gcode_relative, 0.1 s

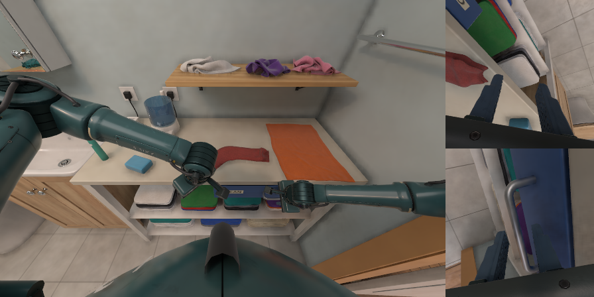R 435 -242 812, 42 1 -91, 91 1 42, 30. L 382 102 979, 26 27 -92, -72 70 0, 42. Base. Head 0 43. Camera 112 0 1404, 73 0 -68, 0 -100 0

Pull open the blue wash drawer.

T1 G91 G1 X1.2 Y0.0 Z-2.1
